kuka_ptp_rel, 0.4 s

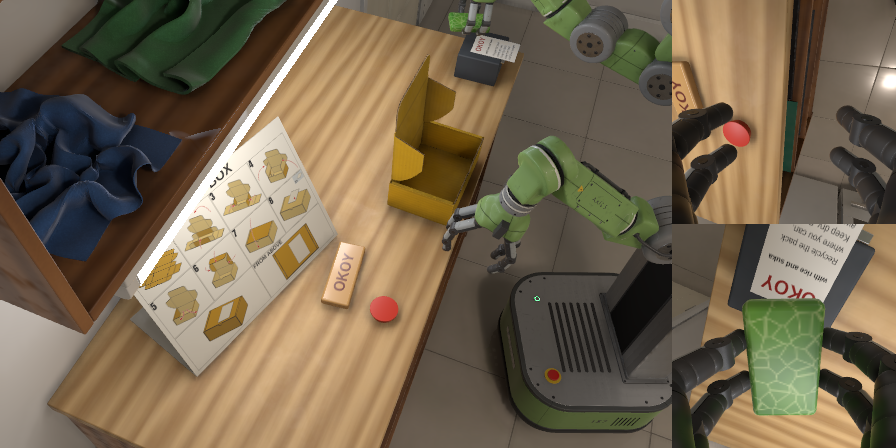R joints 38 -6 90 39 64 -156 -65, 441 -489 1009, 8 -11 -99, -4 99 -11, 49, tips 19 -32 146, 18 33 146, -18 33 146, -18 -33 146. L joints -1 -24 87 67 58 -146 39, 515 193 998, 31 0 -95, -90 34 -29, 77, tips 18 47 146, 18 -46 146, -18 -46 147, -18 47 147. Torso joints 682. Base. Camera 772 869 1999, 0 -59 -81, -100 -1 0

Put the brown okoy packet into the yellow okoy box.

R: PTP_REL {A1 0.07, A2 0.01, A3 -0.02, A4 0.02, A5 0.03, A6 0.01, A7 -0.05}
R: GRIP(34.0)
L: PTP_REL {A1 -0.07, A2 -0.07, A3 0.06, A4 0.04, A5 -0.02, A6 -0.03, A7 0.07}
L: GRIP(77.4)
SET_base({forward 25.2, left 57.3, turn_left -10.86})
